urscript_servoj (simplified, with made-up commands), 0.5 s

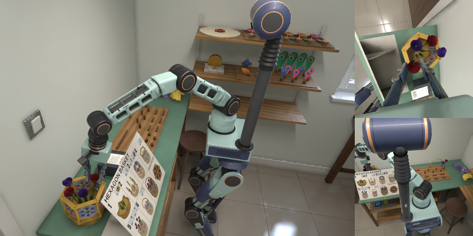R joints -45 50 -2 61 -7 60 -47, 542 453 231, 20 2 -98, 98 8 20, 38. Torso joints 382. Base. Camera 149 1045 970, 10 -83 -55, -99 -15 6
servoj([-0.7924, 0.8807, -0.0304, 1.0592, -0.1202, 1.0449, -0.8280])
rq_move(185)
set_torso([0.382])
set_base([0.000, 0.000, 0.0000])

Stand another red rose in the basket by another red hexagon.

servoj([-0.7936, 0.8951, -0.0332, 1.0710, -0.1260, 1.0141, -0.8225])
rq_move(196)
